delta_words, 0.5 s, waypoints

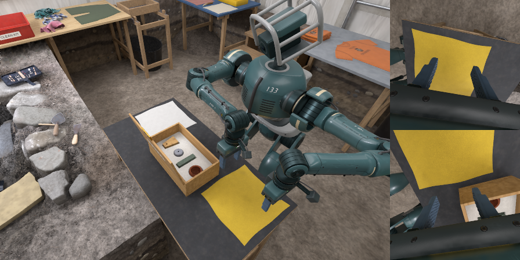R 131 688 518, -1 100 0, -82 -1 -58, 62. L 256 688 350, -2 100 -1, -81 -2 -58, 62. Base. Camera 837, 0 71 71, 100 0 0

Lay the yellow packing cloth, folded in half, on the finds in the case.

R right 3 down 137 away 1 tipaway 0 L right 5 down 137 tipaway 0 B500500500
